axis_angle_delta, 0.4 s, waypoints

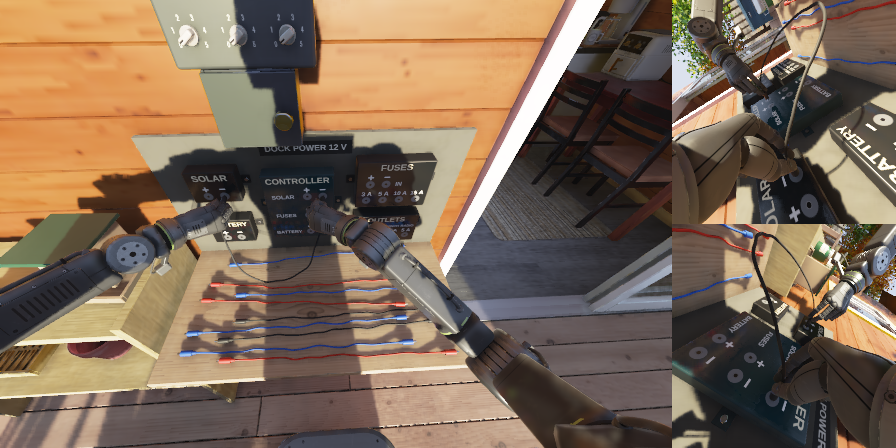R 587 3 244, 97 0 -24, 0 100 0, 1, tips 13 34 104, 17 47 105, 2 48 106, -8 33 55, -18 33 50. L 586 247 255, 97 0 -24, 0 100 0, 0, tips 13 -34 105, 17 -46 105, 3 -45 105, -8 -34 54, -19 -34 48. Base. Camera 133 -3 654, 70 -4 -71, -6 -100 0

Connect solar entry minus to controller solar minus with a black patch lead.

right position: 0.5 -0.1 0.1; rotation: 0.03 0.34 -0.94 0.2; gripper: 0.0; thumb: -0.1 1.0 -0.4; index: 0.1 -0.1 0.1; middle: 0.1 -0.9 -0.4; ring: 0.0 0.0 -0.2; little: 0.0 0.0 0.0
left position: 0.8 0.0 0.1; rotation: -0.19 0.67 0.72 0.1; thumb: -0.1 -1.0 -0.4; index: 0.0 0.3 -0.1; middle: 0.1 0.5 -0.2; ring: 0.0 0.0 0.0; little: 0.0 0.0 0.0
base: 0.0 0.0 0.0
